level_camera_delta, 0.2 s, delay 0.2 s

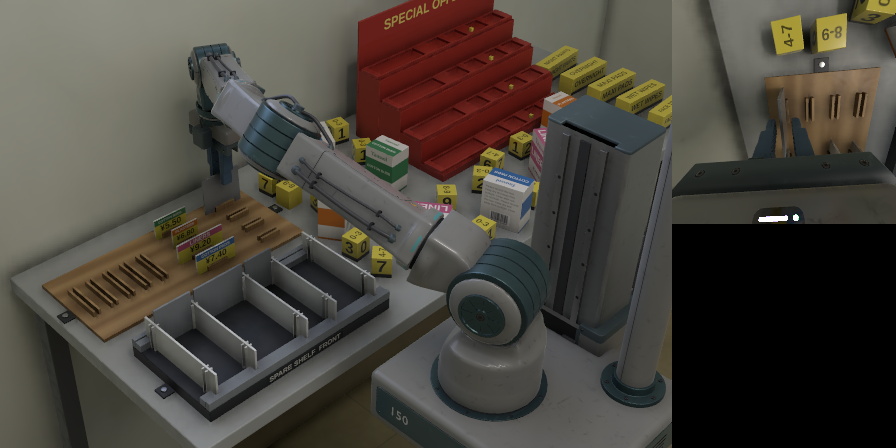R -209 1043 1608, 0 100 0, 69 0 -72, 20. Base. Camera 1115, 0 58 81, 100 0 0

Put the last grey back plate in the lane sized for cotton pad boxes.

R500511500500500500500 B500500500
